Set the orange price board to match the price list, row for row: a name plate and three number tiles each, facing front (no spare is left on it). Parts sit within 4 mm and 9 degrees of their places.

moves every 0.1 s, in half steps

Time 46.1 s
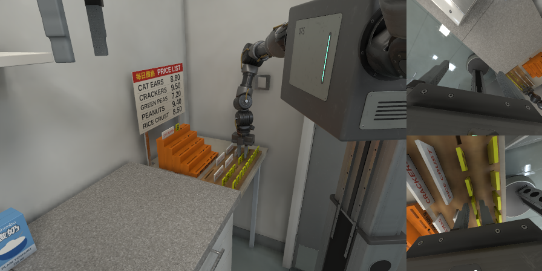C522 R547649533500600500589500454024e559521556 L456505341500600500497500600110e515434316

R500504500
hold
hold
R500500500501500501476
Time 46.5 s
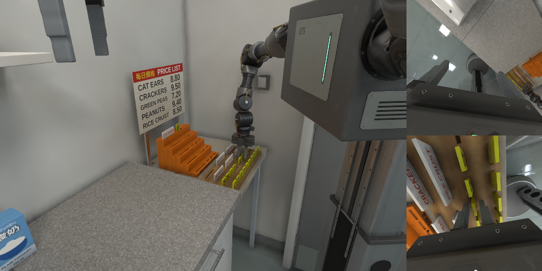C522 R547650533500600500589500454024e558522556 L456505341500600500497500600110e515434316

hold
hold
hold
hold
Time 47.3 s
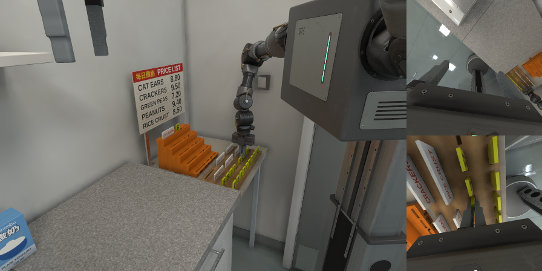C522 R547647533499600500589501454005e559521556 L456505341500600500497500600110e515434316

R493444501
R484430506
R460424515
R435426521
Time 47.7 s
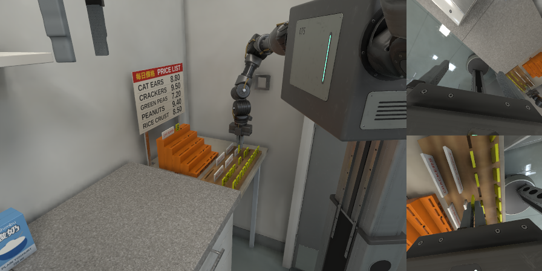C522 R543635534499600500589501454005e566512558 L456505341500600500497500600110e515434316

R417432528
R411438530
R408444533
R406448534
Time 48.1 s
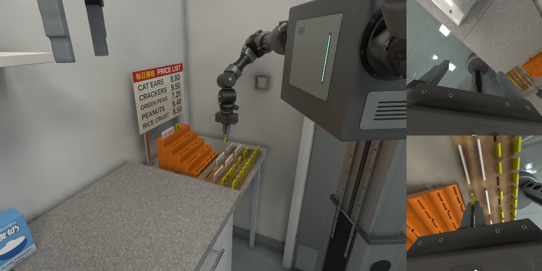C522 R524621542499600500589501454005e566508559 L456505341500600500497500600110e515434316

R405450533
R405452533
R402454533
R402458533e438504486
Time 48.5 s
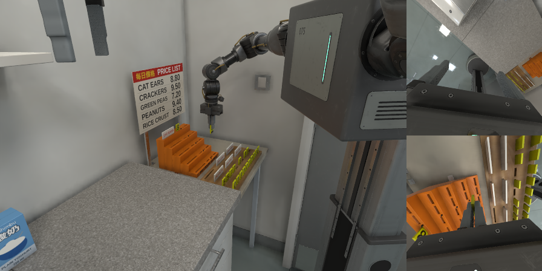C522 R504611549499600500589501454005e557509557 L456505341500600500497500600110e516434316

R401460534e429500481
R401460534
R401464534
R402468533
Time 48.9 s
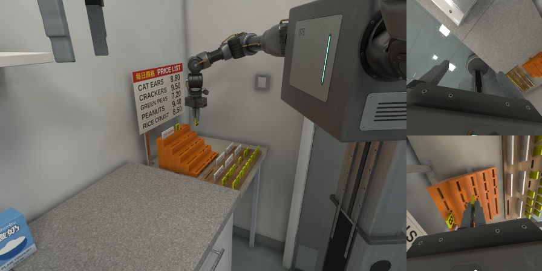C522 R484603557499600500589500454005e542509553 L456505341500600500497500600110e516434316

R405474533
R411478530e403492448
R430492524e412490448
R445504520e430496450
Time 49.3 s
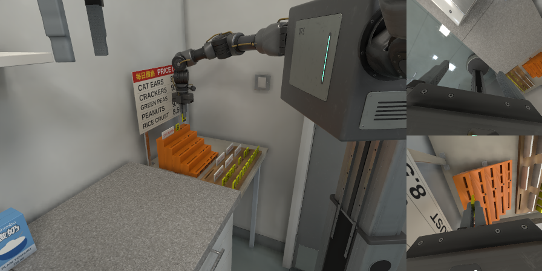C522 R469600562499600499589500454005e523508543 L456505341500600500497500600110e516434316

R473526512
R490538507
R503538503
R501528501
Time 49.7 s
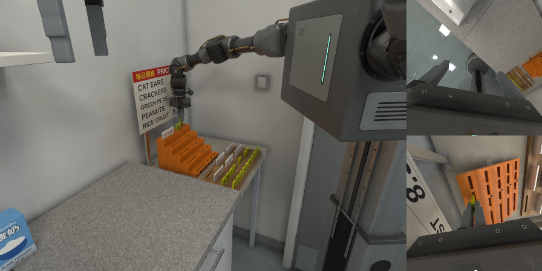C522 R465607564499600500589501454005e516512538 L456505341500600500497500600110e516434316

R501514501
hold
hold
hold
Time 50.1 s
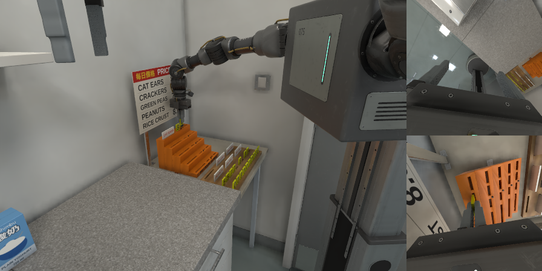C522 R465608564499600500589501454005e516513537 L456505340500600500497500600110e516434316

R501504499
R501512499
R501516499
R500516500
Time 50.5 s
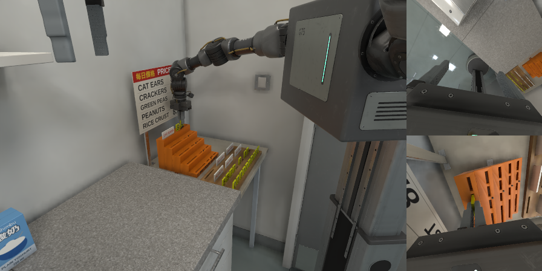C522 R466610564499600500589501454005e516515537 L456505341500600500497500600110e516434316

R499516499
R499514499
R500508497
hold
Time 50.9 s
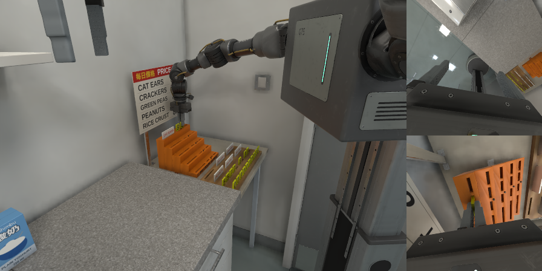C522 R466613564499600501589501454005e515516536 L456505341500600500497500600110e516434316

hold
hold
R499500499499500499519
hold
hold
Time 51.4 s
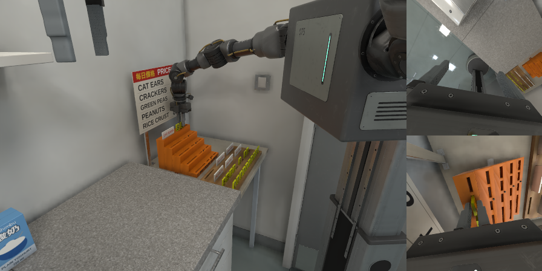C522 R465613564500600500589500454014e514517535 L456505341500600500497500600110e516434316

hold
R503496500
R503482500
R501464501
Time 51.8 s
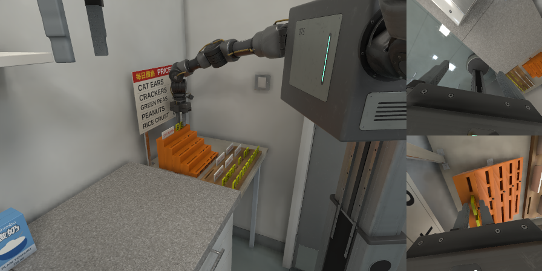C522 R465612564500600500589500454024e514516536 L456505341500600500497500600110e516434316

R503448497
R510442488
R530456464
R552476441
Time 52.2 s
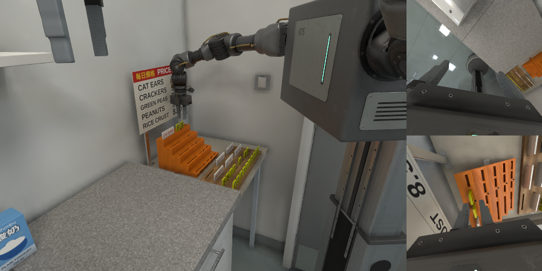C522 R467602562500600500589500454024e521508542 L456505340500600500497500600110e516434316

R568496424
R576510414
R579520409
R576526408
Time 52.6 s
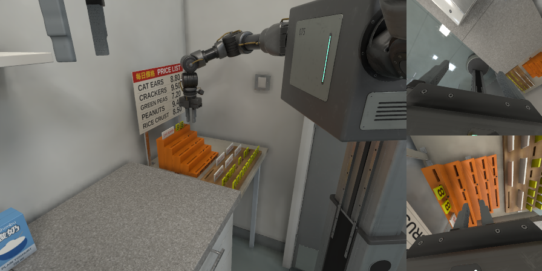C522 R480602546499600501589501454024e536507551 L456505341500600500497500600110e516434316

R575532410
R575536410
R576538411
R573538414
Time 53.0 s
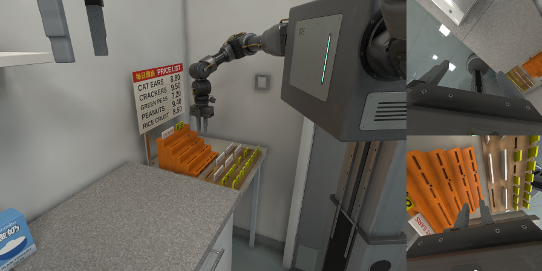C522 R496609525500600500589501454024e542510553 L456505340500600500497500600110e516434316

R573540417
R572540415e483522491
R572542415499498501500e475526485
R572546415
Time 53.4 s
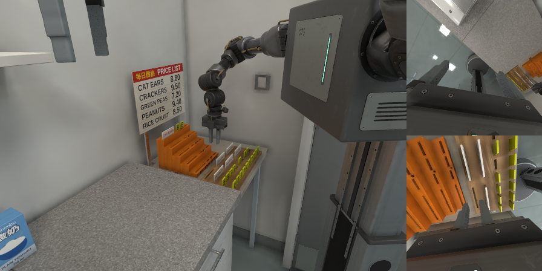C522 R511618508499600500589501454024e539515551 L456505341500600500497500600110e516434316

R570548417
R569550418
R567556419
R566560424
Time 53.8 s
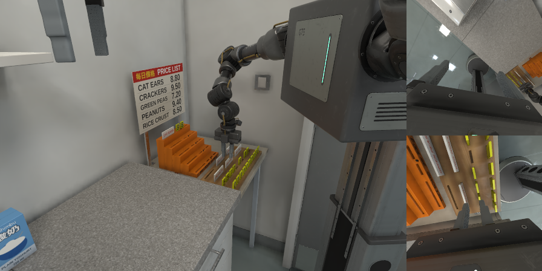C522 R525628490499600500589501454024e530527544 L456505341500600500497500600110e516434316

R555562436
R543564450
R525566471
R512564489
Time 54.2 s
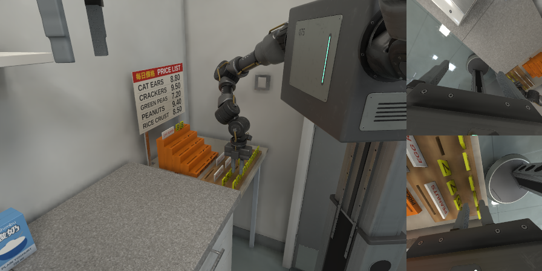C522 R534642479499600500589501455024e526541535 L456505340500600500497500600110e516434316

R501550499e506524489
R500534500
R499516501
hold
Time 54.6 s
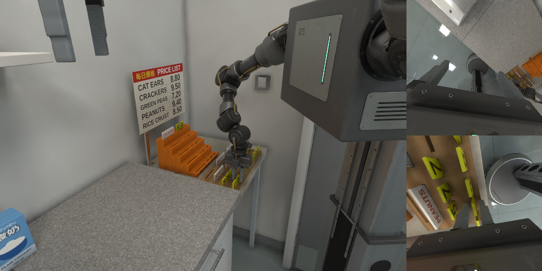C522 R534650479499600500589501455024e527545534 L456505341500600500497500600110e516434316

hold
hold
R500498500500500500476
hold
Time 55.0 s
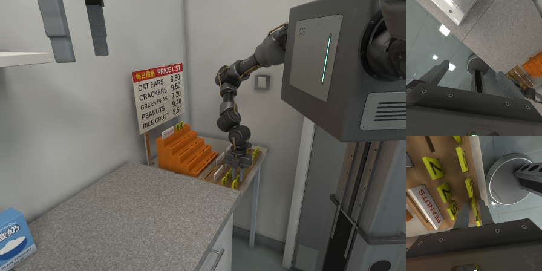C522 R534649479499600500589501455020e527545534 L456505341500600500497500600110e516434316

hold
hold
hold
hold
R500498500
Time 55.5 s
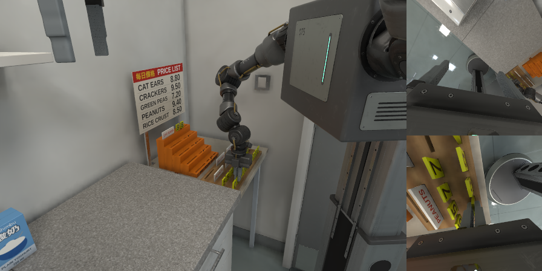C522 R534649479499600500589501455005e527545534 L456505340500600500497500600110e516434316

R500484500
R499466501
R494446505
R489434515
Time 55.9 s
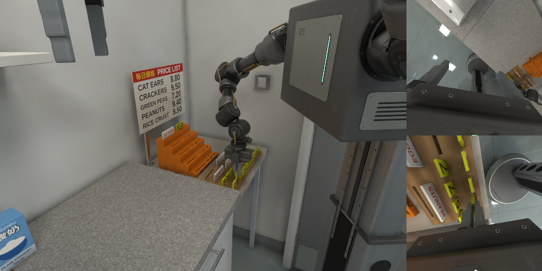C522 R533641480499600500589501455005e527541536 L456505341500600500497500600110e516434316

R476426536
R461426558
R450432570
R447438576
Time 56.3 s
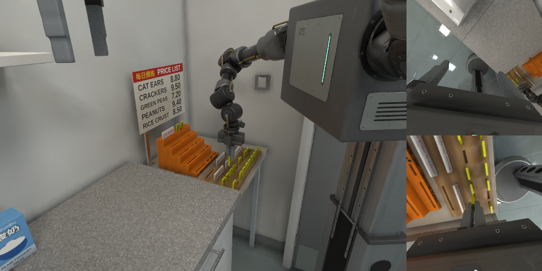C522 R525627492499600500589501454005e531527545 L456505341500600500497500600110e516434316

R444442578
R443444580
R441448581
R441450581
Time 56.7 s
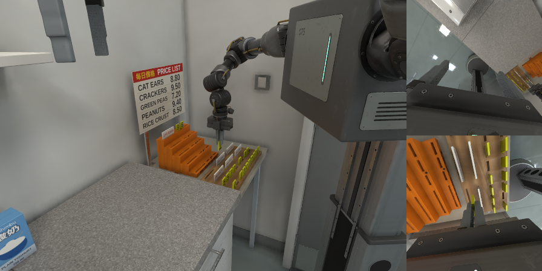C522 R514616509499600499589500455005e542515552 L456505341500600500497500600110e516434316

R440452582
R440454582
R440456582
R438458584
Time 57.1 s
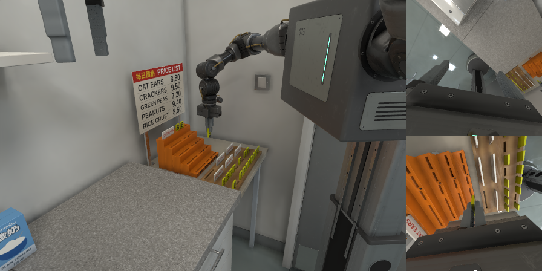C522 R502606526499600499589500455005e548509555 L456505341500600500497500600110e516434316

R440460585e496478501
R438462586
R435464586
R438468586
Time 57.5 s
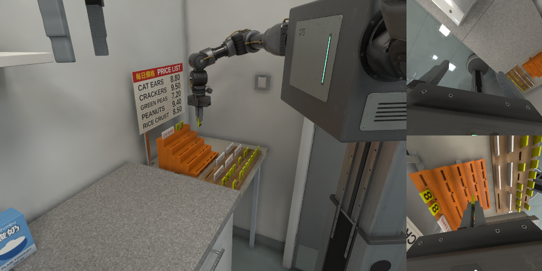C522 R490598544499600499589500455005e546506554 L456505341500600500497500600110e516434316

R437474588
R435478589
R437488588501502499500e431496466
R437498585e416498452
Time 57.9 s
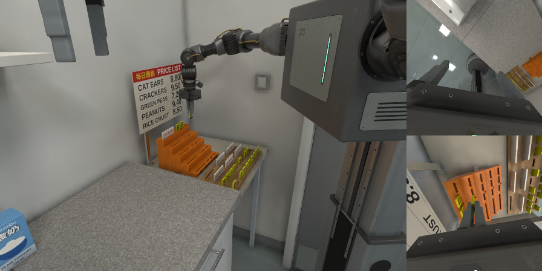C522 R479595560500600499589500454005e535505550 L456505341500600500497500600110e516434316

R443516574503500500500e412510445
R456534559
R476552533
R492560512
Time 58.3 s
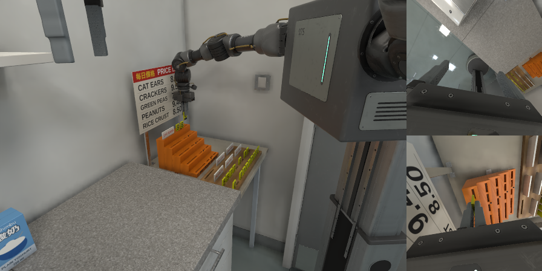C522 R470602573500600499589500454005e518510540 L456506340500600500497500600110e516434316

R500552503
R501534501
hold
R501506499
